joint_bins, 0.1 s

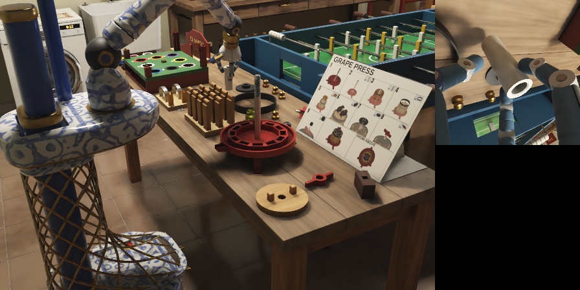R joints 8 48 24 89 17 33 -77, 621 195 129, 17 47 -86, 30 81 50, 43, tips 0 -40 147, 22 10 150, -22 11 150. Torso joints 554. Base. Camera -286 -1427 707, 41 80 -45, 88 -48 -4

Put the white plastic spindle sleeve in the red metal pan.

128 129 128 128 128 127 127 51 128 128 128 128 128 128 128 128 128 136 128 128 128
